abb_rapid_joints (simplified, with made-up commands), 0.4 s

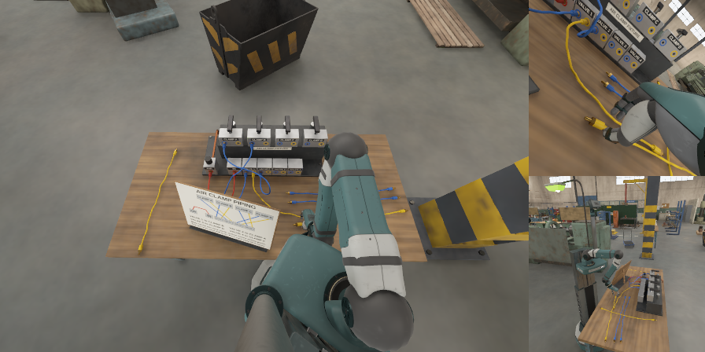R joints -35 78 135 -70 5, 289 180 870, -3 4 -100, 86 51 0, 28, tips 15 25 124, 21 68 125, 4 68 125. Torso joints 880. Base. Head 34 63. Camera -8 208 1811, 38 25 -89, 55 -83 0
MoveAbsJ [-34.7,78.4,134.7,-70.0,5.0], v10, fine, tool0;
g_MoveTo 27.6;
Set_thumb [15.2,25.4,123.8];
Set_index [21.1,67.8,125.2];
Set_middle [4.1,68.2,125.1];
Set_torso [880.0];
Set_base [0.0,0.0,0.0];
Set_head [33.6,63.0];

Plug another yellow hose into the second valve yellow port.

MoveAbsJ [-35.5,84.1,129.0,-70.0,5.0], v100, fine, tool0;
g_MoveTo 27.7;
Set_thumb [15.3,25.1,123.9];
Set_index [20.8,68.0,125.2];
Set_middle [4.1,68.3,125.0];
Set_base [0.3,0.0,0.0];
Set_head [33.5,63.0];
